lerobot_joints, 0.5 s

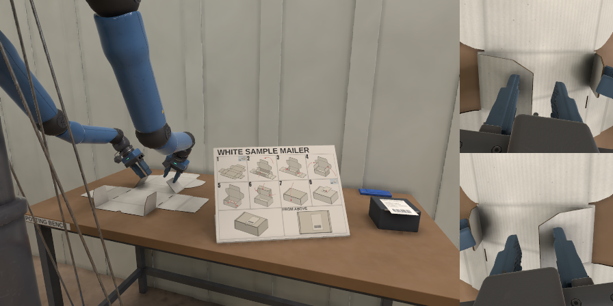R joints -6 20 62 30 -65 -2, 608 -62 916, 27 49 -83, 6 -87 -49, 40. L joints -3 27 52 33 -69 -16, 620 76 917, 17 -52 -83, -21 -85 49, 40. Torso joints 845. Base. Camera -478 -611 1296, 95 23 -22, 24 -97 -1
{"right_j1.pos": -5.6, "right_j2.pos": 20.1, "right_j3.pos": 62.4, "right_j4.pos": 30.3, "right_j5.pos": -65.1, "right_j6.pos": -2.3, "right_grip.pos": 43, "left_j1.pos": -2.6, "left_j2.pos": 26.7, "left_j3.pos": 52.1, "left_j4.pos": 33.5, "left_j5.pos": -69.1, "left_j6.pos": -16.1, "left_grip.pos": 42, "t1.pos": 845.0, "forward.pos": 0.0, "left.pos": 0.0, "turn_left.pos": 0.0}

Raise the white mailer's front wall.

{"right_j1.pos": -2.5, "right_j2.pos": 13.8, "right_j3.pos": 82.7, "right_j4.pos": 11.3, "right_j5.pos": -80.1, "right_j6.pos": 5.4, "right_grip.pos": 43, "left_j1.pos": 0.9, "left_j2.pos": 20.1, "left_j3.pos": 73.8, "left_j4.pos": 14.6, "left_j5.pos": -80.5, "left_j6.pos": -8.3, "left_grip.pos": 42, "t1.pos": 844.9, "forward.pos": 0.0, "left.pos": 0.1, "turn_left.pos": 0.0}
